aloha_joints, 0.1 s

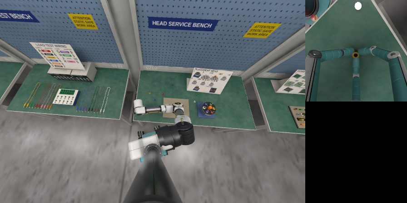R joints 35 22 -78 115 39 -99 83, 369 25 12, 0 0 -100, 100 1 0, 10, tips 0 -11 199, 8 6 199, -11 6 199. Torso joints 480. Base. Camera 30 -20 1180, 35 -9 -93, -26 -96 0
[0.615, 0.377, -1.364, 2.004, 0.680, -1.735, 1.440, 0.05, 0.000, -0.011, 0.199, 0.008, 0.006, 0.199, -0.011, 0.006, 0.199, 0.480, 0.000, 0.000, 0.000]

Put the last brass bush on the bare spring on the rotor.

[0.618, 0.379, -1.359, 2.016, 0.686, -1.746, 1.444, 0.00, 0.000, -0.003, 0.196, -0.002, -0.001, 0.195, -0.001, 0.000, 0.195, 0.481, 0.000, 0.000, 0.000]
